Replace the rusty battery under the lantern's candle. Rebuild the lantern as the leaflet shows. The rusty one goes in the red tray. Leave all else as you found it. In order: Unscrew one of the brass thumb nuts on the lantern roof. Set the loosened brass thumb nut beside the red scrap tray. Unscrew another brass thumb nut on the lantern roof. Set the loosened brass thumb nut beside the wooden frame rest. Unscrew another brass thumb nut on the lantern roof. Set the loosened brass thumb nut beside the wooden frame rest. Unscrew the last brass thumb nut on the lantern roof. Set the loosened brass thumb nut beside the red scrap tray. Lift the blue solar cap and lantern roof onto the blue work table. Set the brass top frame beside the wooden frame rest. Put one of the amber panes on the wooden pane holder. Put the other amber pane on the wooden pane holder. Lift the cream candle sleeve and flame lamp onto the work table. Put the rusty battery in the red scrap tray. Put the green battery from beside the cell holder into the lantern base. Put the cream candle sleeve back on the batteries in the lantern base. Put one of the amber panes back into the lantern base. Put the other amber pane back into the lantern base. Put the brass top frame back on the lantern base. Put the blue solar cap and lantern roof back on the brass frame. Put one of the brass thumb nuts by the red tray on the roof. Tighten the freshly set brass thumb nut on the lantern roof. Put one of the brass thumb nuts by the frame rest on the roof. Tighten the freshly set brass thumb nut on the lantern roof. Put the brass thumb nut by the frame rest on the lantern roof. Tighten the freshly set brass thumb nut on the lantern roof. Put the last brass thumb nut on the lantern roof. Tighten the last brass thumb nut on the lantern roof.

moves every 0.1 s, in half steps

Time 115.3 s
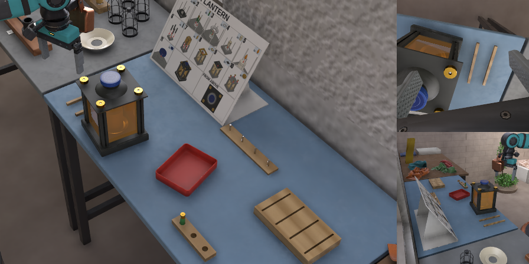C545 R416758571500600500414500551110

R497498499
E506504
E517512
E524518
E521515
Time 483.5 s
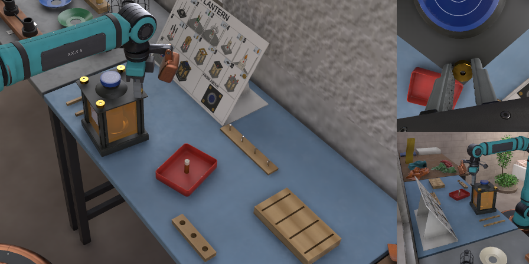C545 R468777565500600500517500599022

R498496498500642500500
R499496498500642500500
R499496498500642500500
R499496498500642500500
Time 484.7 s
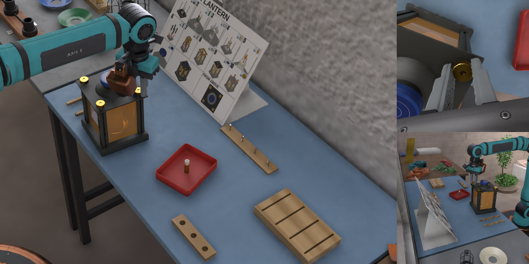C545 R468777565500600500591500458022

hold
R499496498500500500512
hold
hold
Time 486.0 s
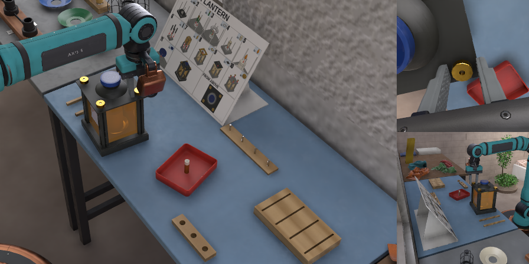C545 R468777565500600500583500555034

R497496498500358500500
R497496500500358500500
R497496499500358500500
R497498499500358500500
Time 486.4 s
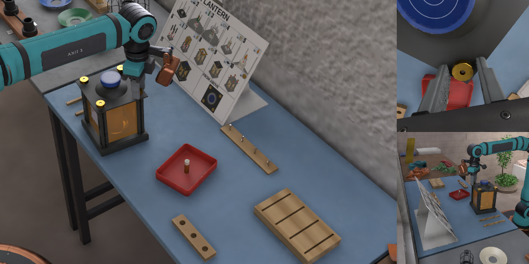C545 R468777565500600500516500599034

R498498498502358500500
R498498498502360500500
R498498500500360500500
R498498499500360500500
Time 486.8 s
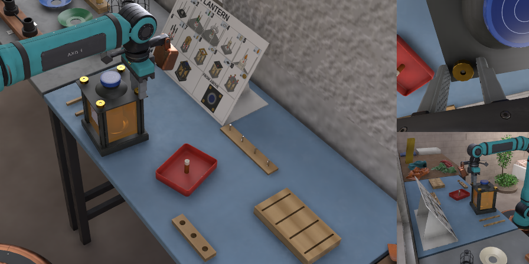C545 R468777565500600500439500580034

R498498499500358500500
R499498498500358500500
R497496499502358499500
R497496499502358499500
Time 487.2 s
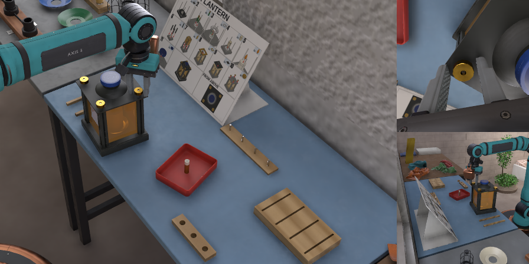C545 R468777565500600500401500510034

R498496498500358500500
R498498498500360500500
R498498499500360500500
R498498499500366500500
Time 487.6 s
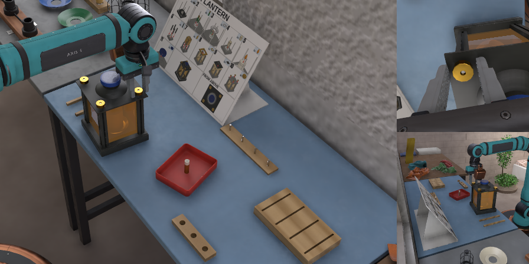C545 R468777565500600500424500435034

R497498500500404500500
R497498500500448500500
hold
hold
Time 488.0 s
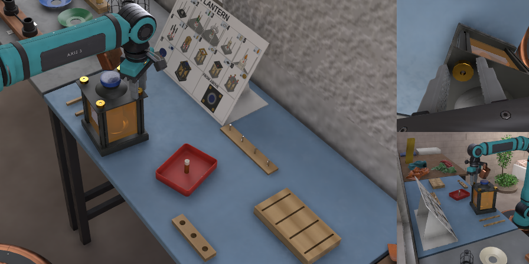C545 R468777565500600500458501409034

hold
hold
R497498499500500500466
hold
hold
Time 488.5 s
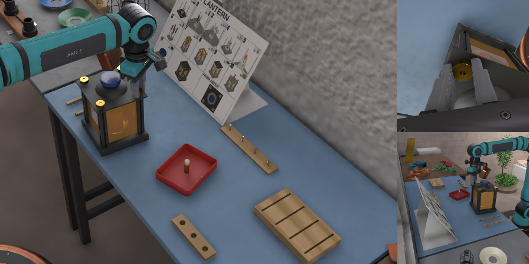C545 R468777565500600500458500409022

hold
R497498499500524500500
R497498499500564500500
R497498499500604500500
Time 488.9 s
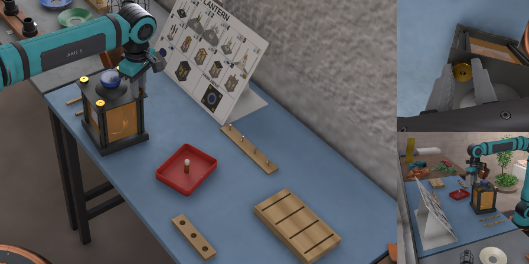C545 R468777565500600500441500419022

R499498498500626500500
R499498498500634500500
R498498499500636500500
R498498499500636500500
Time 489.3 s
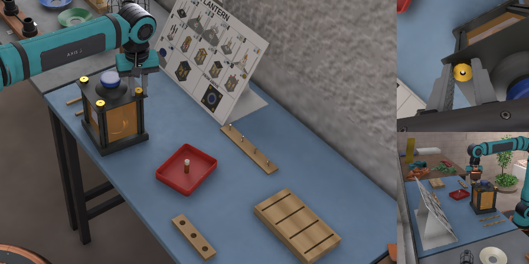C545 R468777565500600500402500482022

R498498499500636500500
R498498500500636500500
R498498498500636500500
R497498499500636500500
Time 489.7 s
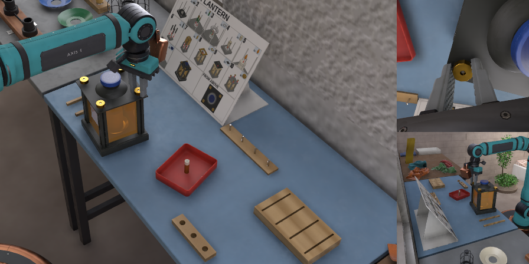C545 R468777565500600500418500557022

R499498498500636500500
R499498498500636500500
R498498499500636500500
R498498499500636500500
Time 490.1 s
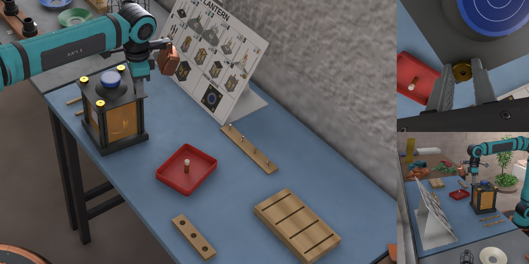C545 R468777565500600500482500598022

R498498499500636500500
R498498500500636500500
R498498498500636500500
R497498499500636500500
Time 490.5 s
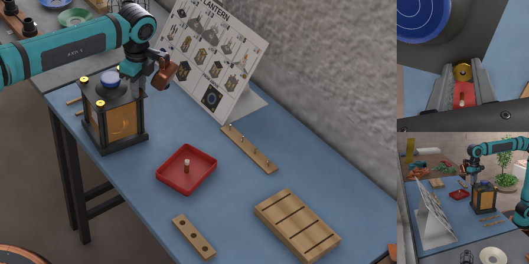C545 R468777565500600500557500582022

R499498498500636500500
R499498498500636500500
R498498499500638500500
R498498499500638500500
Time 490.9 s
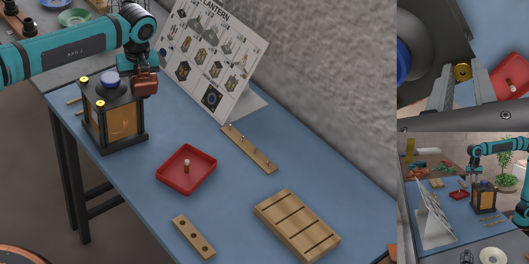C545 R468777565500600500598500518022

R498498499500636500500
R498498498500612500500
R498498498500572500500
hold
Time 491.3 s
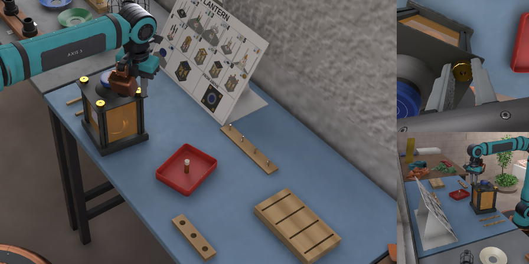C545 R468777565500600500592500460022

hold
hold
hold
R499498498500502500514
hold
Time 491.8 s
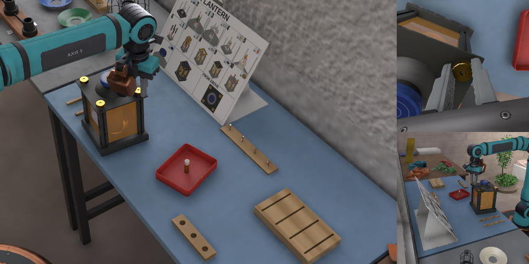C545 R468777565500600500591500459023

hold
hold
R497494499
R497482499
